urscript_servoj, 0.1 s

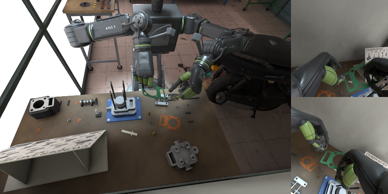R joints 111 34 -79 102 75 -92 71, 512 -103 1065, 6 7 -100, 100 -7 6, 0, tips 17 34 107, 19 54 109, 7 45 62, -10 43 56, -22 42 51. L joints 102 35 -82 97 74 -45 88, 570 -15 1073, 8 -75 -65, -99 -1 -12, 10, tips 15 -30 124, 15 -65 126, 6 -44 74, -10 -40 66, -21 -39 60. Torso joints 294. Base. Camera 859 -168 1498, -55 9 -83, 11 99 3
servoj([1.9419, 0.5994, -1.3780, 1.7760, 1.3020, -1.6138, 1.2425]) # right
rq_move(255) # right
set_thumb([0.017, 0.034, 0.107]) # right
set_index([0.019, 0.054, 0.109]) # right
set_middle([0.007, 0.045, 0.062]) # right
set_ring([-0.010, 0.043, 0.056]) # right
set_little([-0.022, 0.042, 0.051]) # right
servoj([1.7738, 0.6154, -1.4376, 1.6895, 1.2847, -0.7832, 1.5280]) # left
rq_move(229) # left
set_thumb([0.015, -0.030, 0.124]) # left
set_index([0.015, -0.065, 0.126]) # left
set_middle([0.006, -0.044, 0.074]) # left
set_ring([-0.010, -0.040, 0.066]) # left
set_little([-0.021, -0.039, 0.060]) # left
set_torso([0.294])
set_base([0.000, 0.000, 0.0000])

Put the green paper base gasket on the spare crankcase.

set_thumb([0.018, 0.040, 0.104]) # right
set_index([0.020, 0.049, 0.105]) # right
set_little([-0.021, 0.042, 0.051]) # right
servoj([1.7736, 0.6168, -1.4372, 1.6931, 1.2828, -0.7838, 1.5312]) # left
rq_move(220) # left
set_thumb([0.015, -0.024, 0.124]) # left
set_index([0.015, -0.071, 0.126]) # left
set_middle([0.006, -0.043, 0.074]) # left
set_base([0.000, 0.000, 0.0002])
